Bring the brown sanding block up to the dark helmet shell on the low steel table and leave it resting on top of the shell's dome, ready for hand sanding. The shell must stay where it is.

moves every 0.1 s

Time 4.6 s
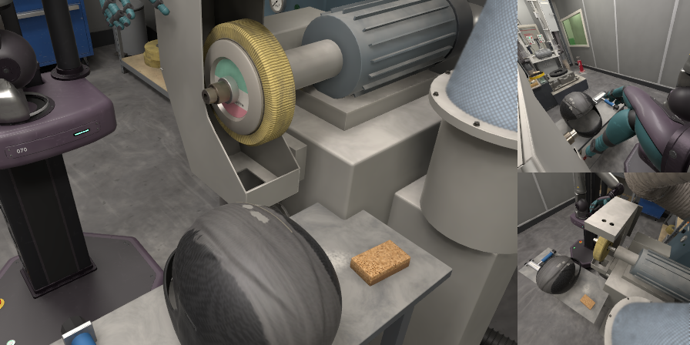C535 R446567483563567460459484410096t515488623i521606624m504606625r487607622l472604602e376499467

R499500499t500501500i500499500m500499500r500499500l500499500
R497504492500500499500t500505501i500495501m500495500r500495500l500497502
R493510480500501498500i500493501
R489517465499502497500t500506501i500494501m500495500r500495500
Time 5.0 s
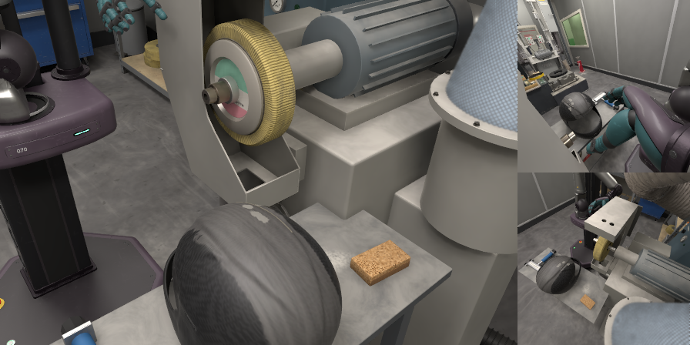C535 R445569479563566459459485410093t515493624i521599625m504602625r488602622l472602604e375499466

R488523453499503495500i500497500m500495500r500496500l500497501
R490526446498503495500t500509502i500497501m500498500l500497502
R494528442498503495500t500501500i500501500r500498500
R500527441498503495500t500508501i500496501m500498500
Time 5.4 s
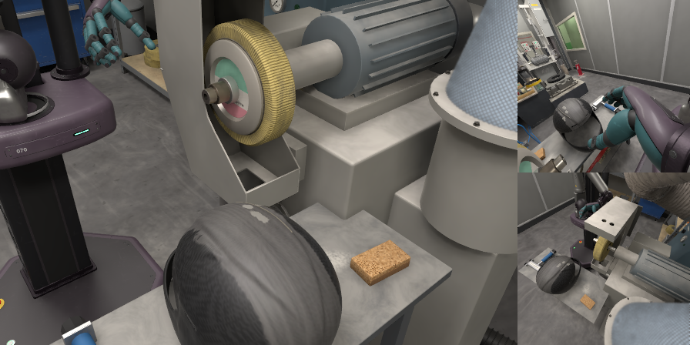C535 R442579460566561456455485412084t515499625i521597626m504599625r488598622l472599605e367500463

R507526440498502495500t500513501i500492501m500496500
R516525441498501496500t500516501i500491501m500495500
R523523443498499496500t500492499i500504499m500501500
R531521446498498497500m500502500
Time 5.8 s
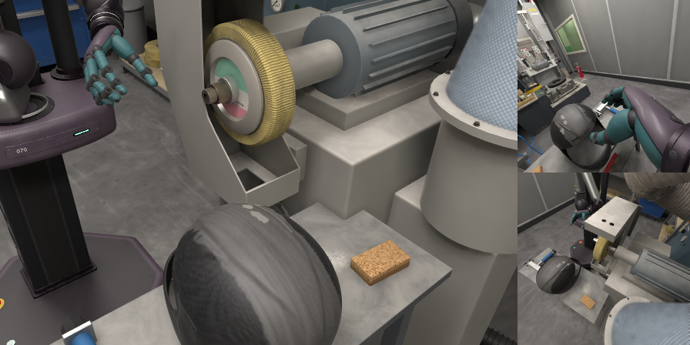C535 R448587439569556454453486413075t515505626i521593626m504596625r488598622l472598605e369500465

R537519450498497498500
R543517454498497498500t500495499
R548515457498496499500
R552513461498494500500
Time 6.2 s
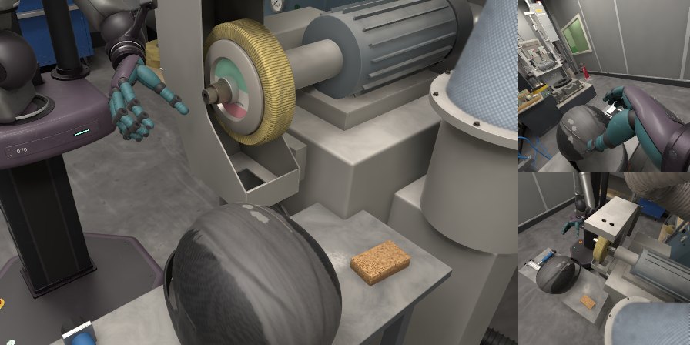C535 R464593423571554456457484411086t515496625i521597626m504597625r488598622l472598605e386500468

R555512464498493500500
R557511468498492501500e551512497
R559510471498491501500
R561509474498490502500
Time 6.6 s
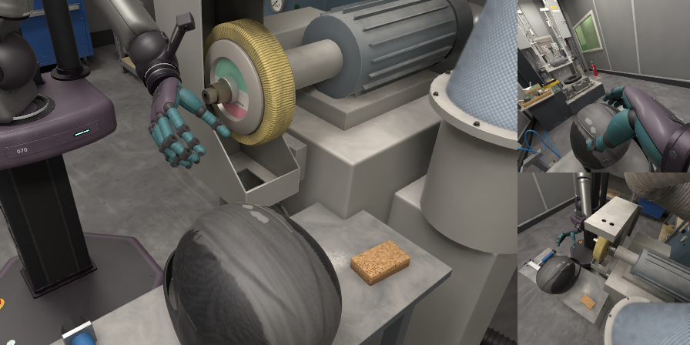C535 R484598412575554462466482408086t515496625i521597626m504597625r488598622l472598605e404504466

R562509477498489503500
R563509480498488504500
R564509482498487504500
R564509485499486505500
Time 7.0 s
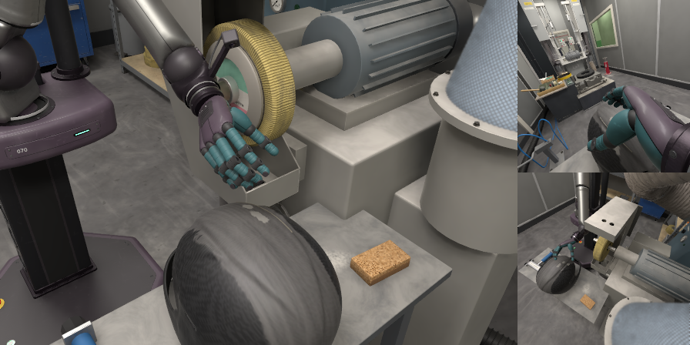C535 R506602405577558472481479404086t515496625i521597626m504597625r488598622l472598605e418510463

R565510488499485506500
R565511491499483507500
R565513493499482507500
R564515496499481507500
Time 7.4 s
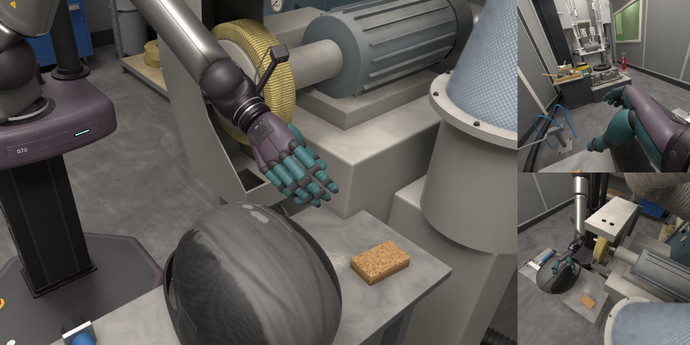C535 R529607402575564487502478403086t515496625i521597626m504597625r488598622l472598605e429517457

R563517499500480508500
R560520502500479509500
R556523505500479509500
R551529508501479509500
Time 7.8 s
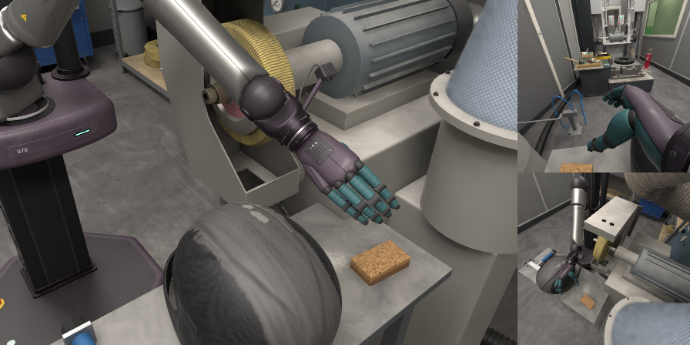C535 R550615403568573505529480406086t515496625i521597626m504597625r488598622l472598605e440528452

R547534513501479508500
R539542517501482507500
R529549521500486506500
R517555525500491504500
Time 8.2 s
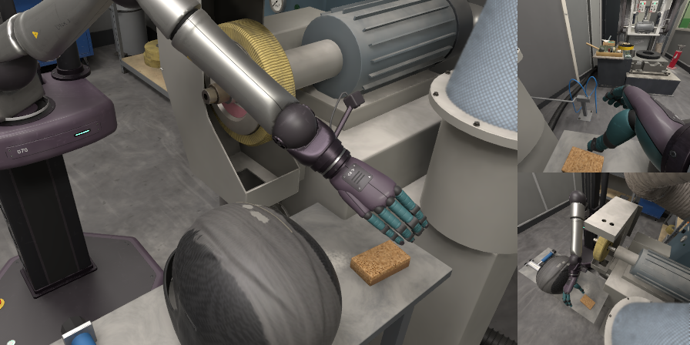C535 R563631409558579520549485414086t515496625i521597626m504597625r488598622l472598605e449542446

R505558526
R495559525
R489558524
R489552521
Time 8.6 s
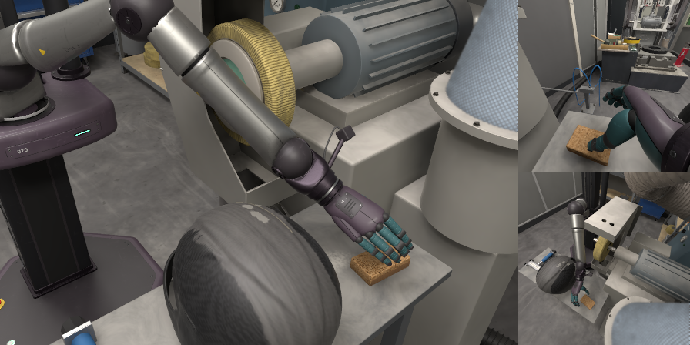C535 R561652418557579521551485415086t515496625i521597626m504597625r488598622l472598605e454554441

R492543517
R496528510
R498514504
hold
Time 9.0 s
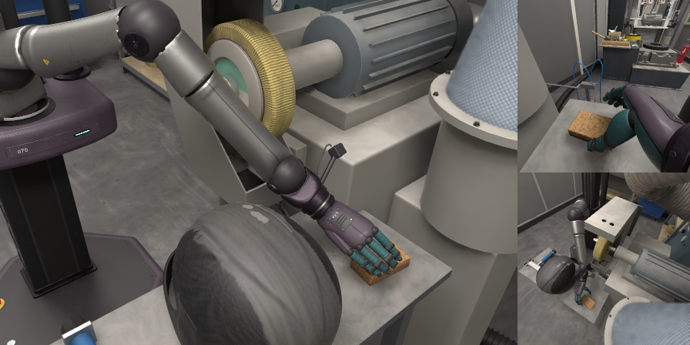C535 R560662421557579521551485415086t515496625i521597626m504597625r488598622l472598605e456561438

hold
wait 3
R498498500
hold
hold
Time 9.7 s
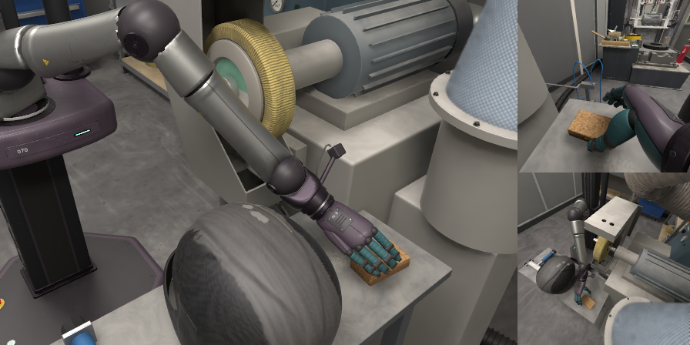C535 R560662421557579521551485415086t515496625i521597626m504597625r488598622l472598605e456561438

R499498501
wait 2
R499500500
R502507501
R505514503
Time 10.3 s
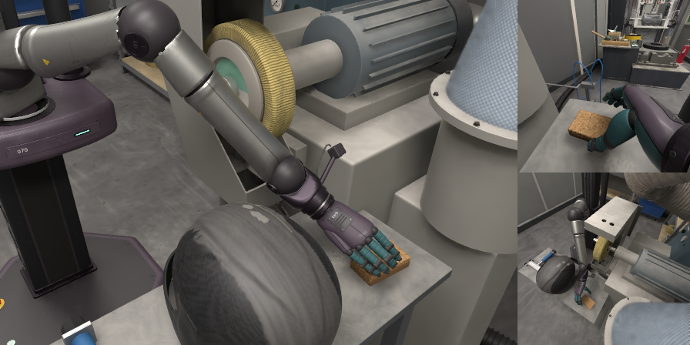C535 R560662421558579521551485415086t515496625i521597626m504597625r488598622l472598605e456562438

R507520505
R508521506
R507521506
R506519505
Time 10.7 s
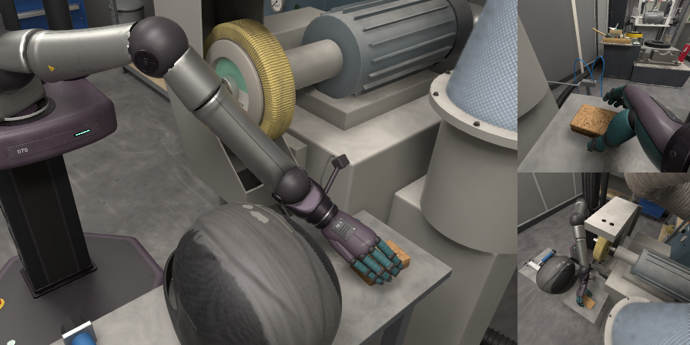C535 R563670423557579521551485415086t515496625i521597626m504597625r488598622l472598605e459570440

R504513503
hold
hold
hold
Rt500505500i500495500m500494500r500494500l501498501
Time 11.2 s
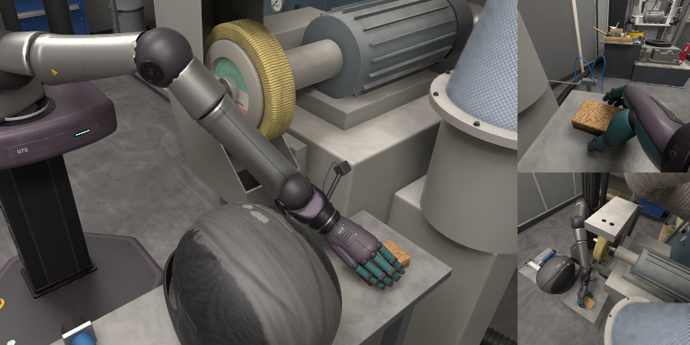C535 R565674424557579521551485415086t515496625i521597626m504597625r488598622l472598605e460574441

Rt500511500i500489500m500488500r500488500l501492503
Rt500511500i500489500m500488500r500488500l501492503
Rt500510500i500489500m500489500r500489500l500491502
Rt500508500i500496500m500495500r500495500l500492501
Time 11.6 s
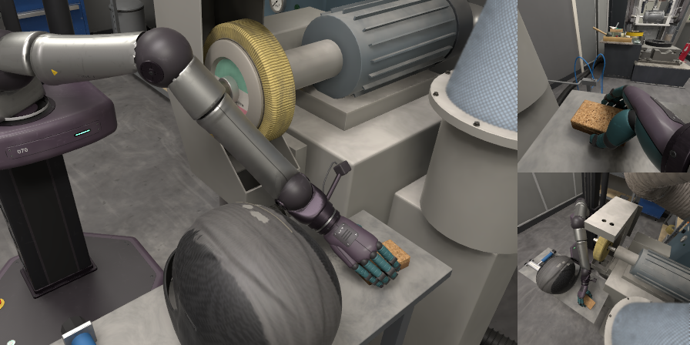C535 R565674424557579521551485415062t515508625i521585626m504584625r488585622l473589609e460574441

Rt500498500i500501500m500496500r500496500l500493500
Rt500506500i500497500m500499500r500497500l500495500
Rt501516498i500492499m500497499
R498497499t501524497i500488499m500495499
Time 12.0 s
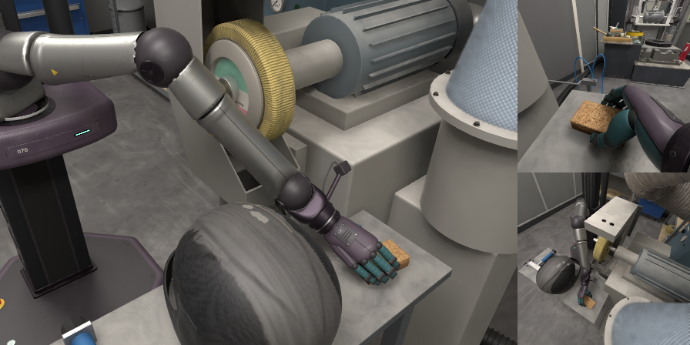C535 R565674424557579521551485415059t515509625i521583626m504582625r488581622l473582609e460574441

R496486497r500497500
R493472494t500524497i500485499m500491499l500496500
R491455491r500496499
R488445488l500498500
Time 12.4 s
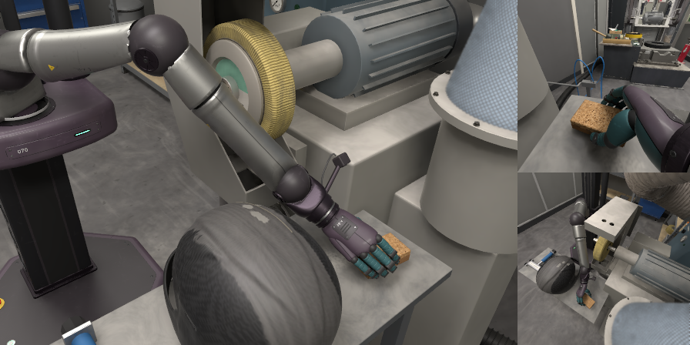C535 R563666422558579521551485415057t516510625i521583625m504581625r487580622l472579609e458566440

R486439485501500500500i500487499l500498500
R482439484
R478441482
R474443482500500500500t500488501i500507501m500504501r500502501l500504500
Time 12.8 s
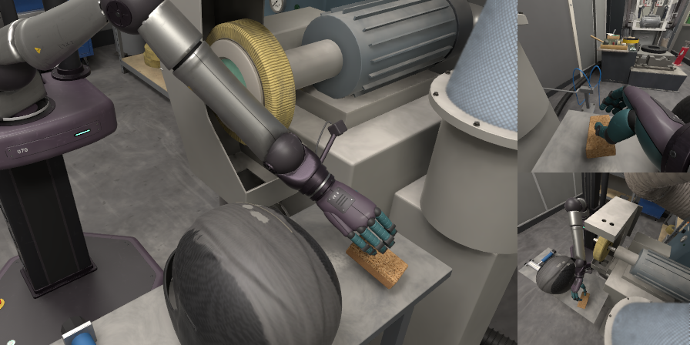C535 R557645417558579521551486415025t516532622i521570625m504574624r488577621l473578609e450548438

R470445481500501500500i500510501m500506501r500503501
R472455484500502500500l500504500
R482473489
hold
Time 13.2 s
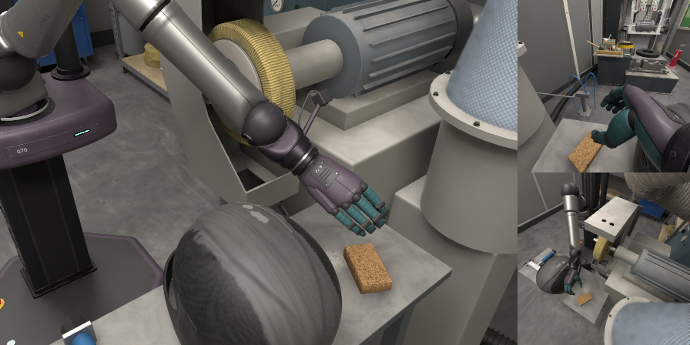C535 R548629411558579520549485414051t515514624i521580626m504580625r488580622l473582609e440534437

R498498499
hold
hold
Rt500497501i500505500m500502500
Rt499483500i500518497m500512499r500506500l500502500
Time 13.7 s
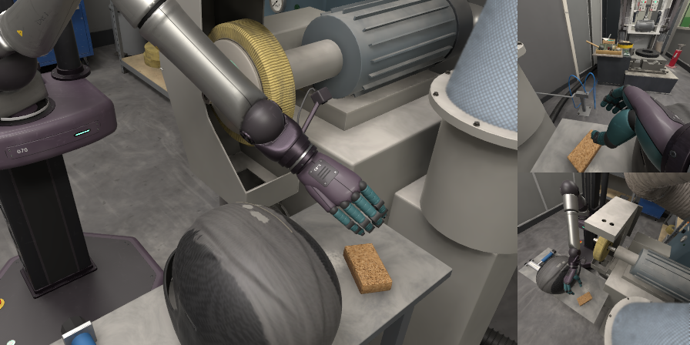C535 R548629411558579520549486414053t515513625i521581626m504580625r488580622l473582609e440533438

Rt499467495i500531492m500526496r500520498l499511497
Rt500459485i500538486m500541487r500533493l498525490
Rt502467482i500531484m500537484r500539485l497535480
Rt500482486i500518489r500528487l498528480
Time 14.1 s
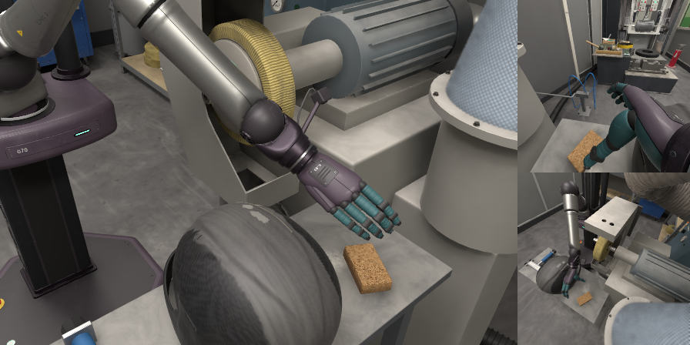C535 R548629411558579520549486414096t516470613i521622613m504621614r487614615l470608599e440533438

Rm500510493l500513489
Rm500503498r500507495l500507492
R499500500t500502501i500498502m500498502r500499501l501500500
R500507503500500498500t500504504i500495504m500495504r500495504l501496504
